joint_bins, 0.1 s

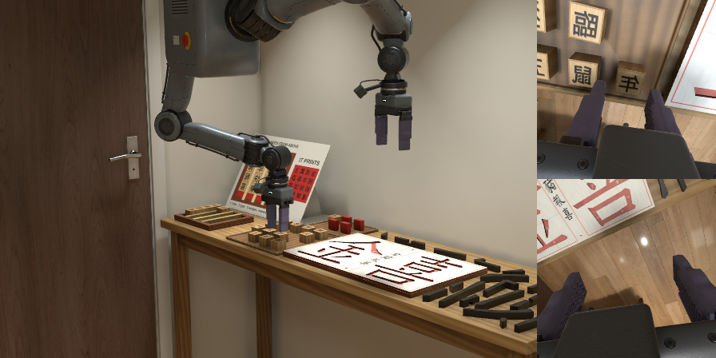R joints -32 107 16 130 -68 0 137, 325 -399 382, 0 0 -100, 0 -100 0, 94. L joints -14 17 -43 102 -14 -81 75, 217 65 76, 0 0 -100, 26 -96 0, 44. Torso joints 718. Base. Camera -797 -2146 692, 40 90 -19, 91 -41 -2

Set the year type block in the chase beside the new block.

128 128 128 128 128 128 128 255 131 128 126 124 123 131 135 119 128 128 128 128
